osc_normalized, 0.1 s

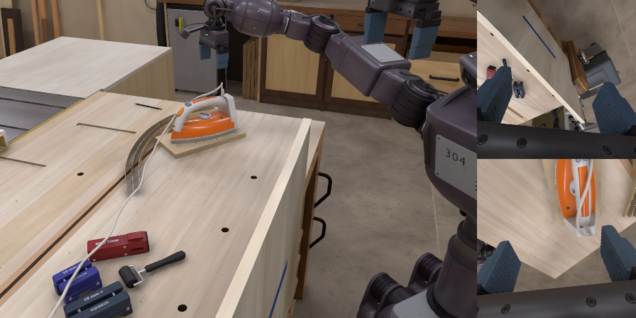R 491 -779 316, 3 -4 -100, 13 -99 4, 94. L 501 -6 561, 0 0 -100, 0 100 0, 94. Camera 1069 523 754, -40 -77 -50, -89 46 1

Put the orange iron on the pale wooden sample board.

[-0.002, 0.021, 0.013, 0.000, 0.000, 0.000, -0.99, 0.000, 0.000, 0.000, 0.000, 0.000, 0.000, -1.00]
